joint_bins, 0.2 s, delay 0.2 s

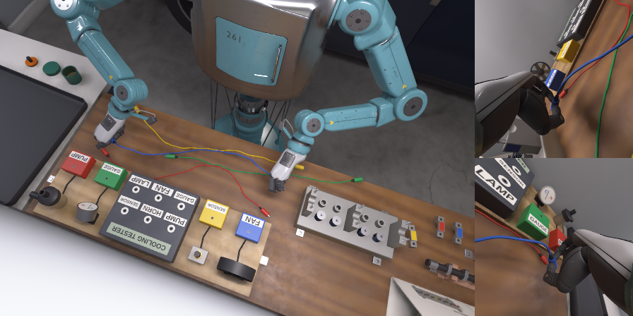R joints 58 57 -87 115 18 -86 87, 442 -339 59, -5 -26 -96, 92 -39 6, 4, tips 18 33 106, 18 59 108, 6 45 63. L joints 10 50 -48 130 -12 -64 47, 396 216 56, 30 19 -93, -92 32 -23, 3, tips 18 -33 106, 18 -59 108, 6 -44 63. Torso joints 366. Base. Camera 716 159 927, -38 -11 -92, -35 94 4

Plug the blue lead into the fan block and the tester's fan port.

125 128 137 131 129 140 142 0 128 128 128 128 128 128 128 128 128 129 127 141 125 142 135 143 0 128 128 128 128 128 128 128 128 128 128 128 128 128
